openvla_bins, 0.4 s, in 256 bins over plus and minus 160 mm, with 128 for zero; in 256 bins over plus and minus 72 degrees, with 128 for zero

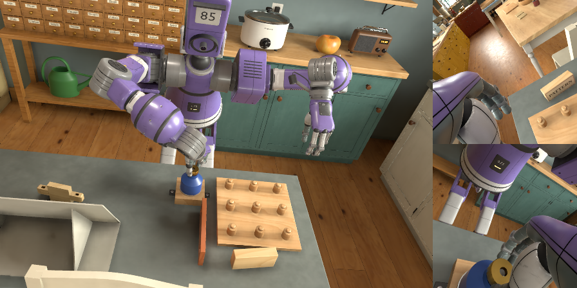R -77 82 1103, -14 77 63, 33 -56 76, 33, tips 16 23 124, 24 71 126, 6 70 125, -11 43 56. L 274 2 993, -14 77 62, -12 -64 76, 46, tips 15 -16 125, 24 -77 126, 7 -77 126, -10 -40 66. Base. Camera 888, 14 -77 -62

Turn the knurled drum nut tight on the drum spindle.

128 128 128 128 128 128 105 127 113 131 129 138 129 128 136 130 128 128 128 128 128 128 128 128 128 123 128 128 128 128 128 128 128 128 128 128 128 128 128 128 128
